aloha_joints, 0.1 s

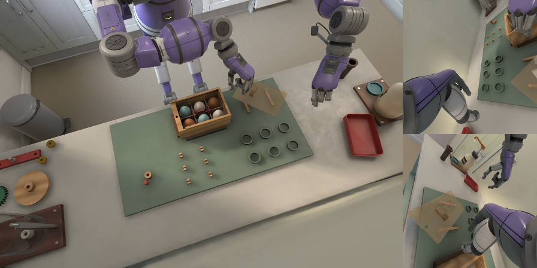R joints 123 4 -93 103 54 -77 51, 472 148 122, 23 -21 -95, 67 74 -1, 17, tips 15 24 125, 15 69 126, 6 44 74, -10 40 66. L joints 140 64 -110 80 109 -51 -44, 617 362 177, 24 20 -95, -64 76 0, 25, tips 16 -19 124, 15 -74 125, 6 -43 74, -10 -40 66. Torso joints 397. Base. Camera 888 -88 825, -38 8 -92, 30 95 -4
[2.441, 1.109, -1.917, 1.401, 1.909, -0.891, -0.774, 0.26, 0.016, -0.019, 0.124, 0.015, -0.074, 0.125, 0.006, -0.043, 0.074, -0.010, -0.040, 0.066, 2.143, 0.069, -1.624, 1.801, 0.936, -1.343, 0.892, 0.18, 0.015, 0.024, 0.125, 0.015, 0.069, 0.126, 0.006, 0.044, 0.074, -0.010, 0.040, 0.066, 0.397, 0.000, 0.000, 0.000]

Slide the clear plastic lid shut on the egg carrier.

[2.444, 1.109, -1.916, 1.401, 1.910, -0.894, -0.773, 0.26, 0.015, -0.019, 0.124, 0.015, -0.074, 0.125, 0.006, -0.044, 0.074, -0.010, -0.040, 0.066, 2.089, -0.104, -1.614, 1.665, 0.873, -1.417, 0.953, 0.18, 0.015, 0.024, 0.125, 0.015, 0.069, 0.126, 0.006, 0.044, 0.074, -0.010, 0.040, 0.066, 0.396, 0.000, 0.000, 0.000]
